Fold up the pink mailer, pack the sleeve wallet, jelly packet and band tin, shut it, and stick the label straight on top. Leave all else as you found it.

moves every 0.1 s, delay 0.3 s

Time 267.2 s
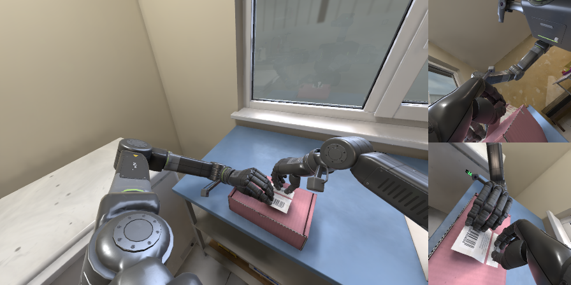C534 R545609328502600502430500572009t517534624i521559625m504559625r487560622l473562610e585566237 L528606315573537443478592532000t515460624i521447625m504450625r488453621l472451609e427570337 E554529

hold
Rt497499500 L499498499
Rt497499500 L499498499t500496499i500503500m500501500
Rt496499500 L500497498t500500499i500501500m500499500
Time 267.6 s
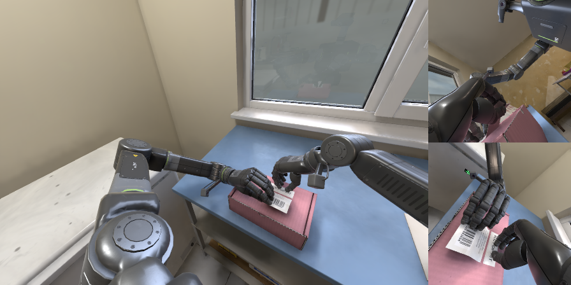C534 R545609329502600502430500572009t517535624i521559625m504559625r487560622l473562610e584564238 L527605315573537443478592532000t515460624i522447625m504450625r488452621l472451609e427570337 E554529

L500496497t500501500i500499500r500499500l500499500
L500495497t500501500i500498500m500498500r500498500l500498500
Ri499501500 L500496497t500501500i500497500m500497500r500497500l500497500
Rt498498500 L501496497t500502500i500497500m500497500r500496500l500496500
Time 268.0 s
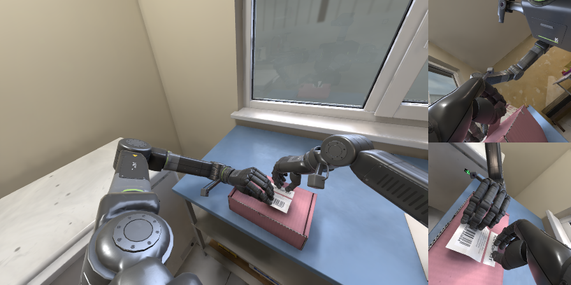C534 R545609329502600502430500572009t515535624i522559625m504559625r487560622l473562610e584564238 L527605315573537443478592532000t515461624i522447626m504450625r488452621l472451609e427570336 E554529

Ri499501501 L501496497t501509500i500492500m500488500r500489500l500490500
Rt499498501 L501496498t501516499i500487499m500484500r500484501l500482500
L500496498t501522499i499484500m500486500r500481501l499483500
L500496498t500520498m500488500r500486500l499486500
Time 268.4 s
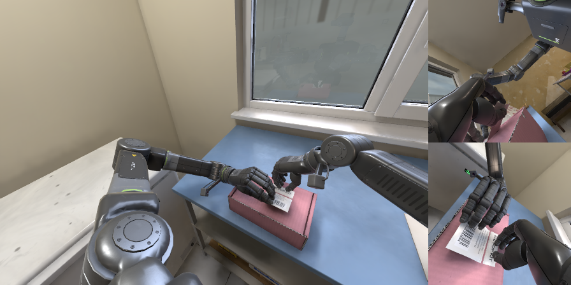C534 R545609329502600502430500572010t514535624i521560625m504559625r487560622l473562610e584564238 L528603314573537443478592532005t514464624i522443626m504446625r488448621l472447609e426569336 E554529

R501502498t501499500 L500496498t500514499m500493500l501491500
Ri501501500 L500496498t500508499l501495500
L500496498t500503500
L501496498t500499501
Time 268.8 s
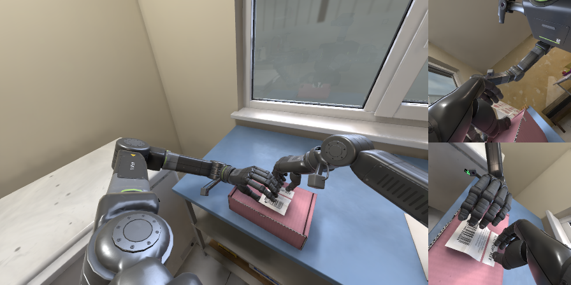C534 R545609329502600503430500572010t514534625i520560626m504559625r487560622l473562610e584564238 L528602313573537443478592532045t516487623i521427626m504428625r488427621l471427609e426569336 E554529

L500496497t500497501i500503499m500501500r500503500l500504500
Rt501500500 L499496496t500491501i500506499m500502500r500506500l500506500
Rt501500500 L498497495t500486500i500507499m500503499
L496498494i500505499m500503499
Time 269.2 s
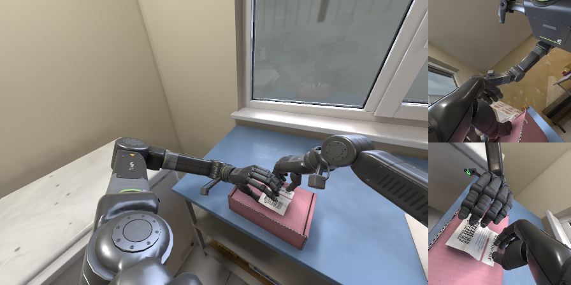C534 R546609329502600503431500572011t514533624i521560626m504559625r487560622l473562610e585564237 L528601313573537443478592532051t516491623i521426626m504426625r488426621l472424609e426569336 E554529

L493499492t500497501i500494501m500497501r500493500l500494500
L490498490501500501500i500492501m500496501l500493500
L487498489502500502500
Ri499500500 L486498487502501502500t505497500
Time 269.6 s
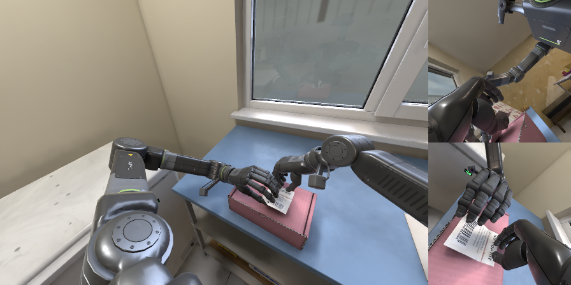C534 R546609329502600503430500572011t515534624i521560625m504559625r487560622l473562610e585564237 L527601312573537443478592533036t513482624i521433624m504429624r488432621l472429609e424568335 E554529

L488498489501501502500t506496500
Rt499500500 Lt506495500
L498499498t503497499
hold
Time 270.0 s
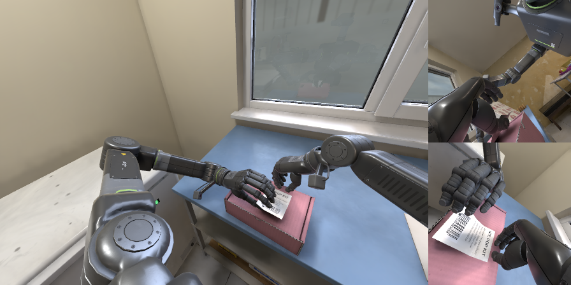C534 R545609329502600503430500572010t516534624i521559625m504559625r487560622l473562610e585564237 L522601307572540443477591535044t513484625i521425625m504425625r488424621l472423609e420565333 E554529

Rt498500500
Lt499500500
Ri501501500 Lt499501500
L502499501t498501500
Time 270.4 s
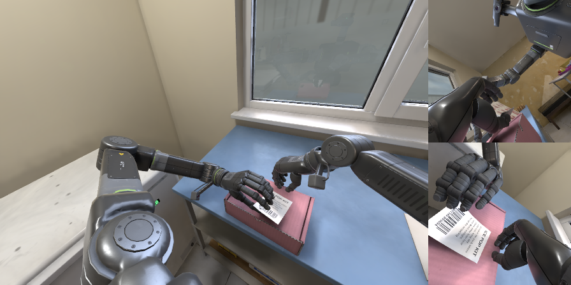C534 R546609329502600503430500572010t516534624i521559625m504559625r487560622l473562610e585565238 L521600307572541443476591535039t518479624i521425625m504425625r488424621l472422609e419564333 E554529

L505499503t498502500
Rt498500501 L508499505
Rt498499501i500500501 L509499506
L509499506t499501501
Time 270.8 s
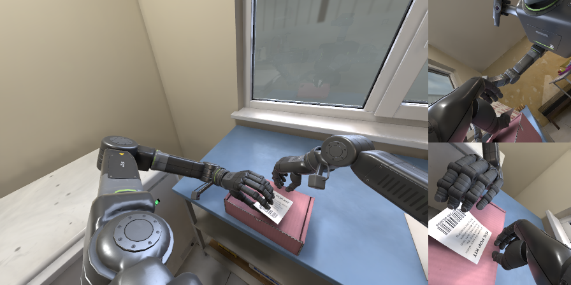C534 R546609329502600503430500572010t516535624i521560625m504559625r487560622l473562610e585565238 L522600307572541443476591535040t516480624i521425625m504425625r488424621l472422609e419564333 E554529

L508499506
L507499505
Ri499500499
Rt497499500
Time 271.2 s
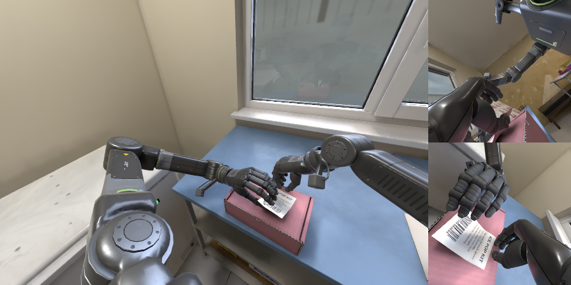C534 R546609329502600503430500572009t516535625i521559626m504559625r487560622l473562610e585564238 L525600310572541443476591535042t515482624i521425625m504425625r488424621l472422609e422566334 E554529

Rt497498500
hold
hold
Lt500500499
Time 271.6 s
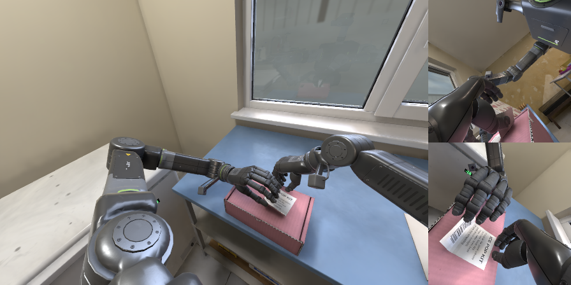C534 R546609329502600502430500572009t515535625i520559625m504559625r487560622l473562610e585564238 L526600311572541443476591535042t515482625i521425625m504425625r488424621l472422609e423567335 E554529

Rt497498500
L500500499
hold
Rt497497500
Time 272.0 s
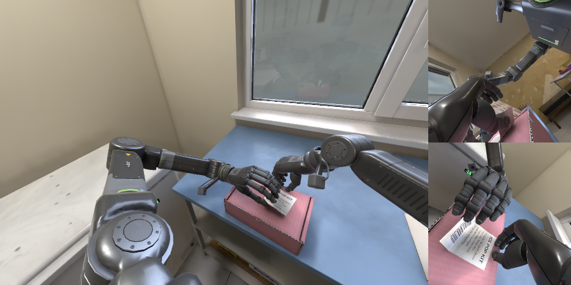C534 R546609329502600502430500572009t515535625i520559625m504559625r487560622l473562610e585564238 L526600311572541443476591535041t515481624i521425625m504425625r488424621l472422609e423567335 E554529

hold
hold
L499498498498498502500
Ri501501500 L498497498495497504500t500501501
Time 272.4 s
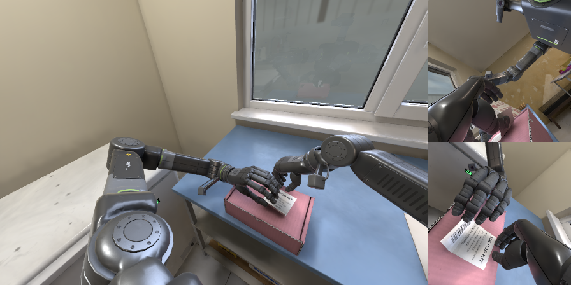C534 R546609329502600502430500572009t515534624i520559625m504559625r487560622l473562610e585564238 L526601311572541443476591535041t515481624i521425625m504425625r488424621l472422609e423567335 E554529

Rt499501500i501500500 L497497497494497505500
Rt500506498i500498499m500498499 L498497497495497504500i500503500m500503500r500502500l500502500
Rt501510497i500495499m500497499 L498499498497498503500i500505500m500505500r500504500l500504500
L498501499i500505500m500505500r500504500l500504500
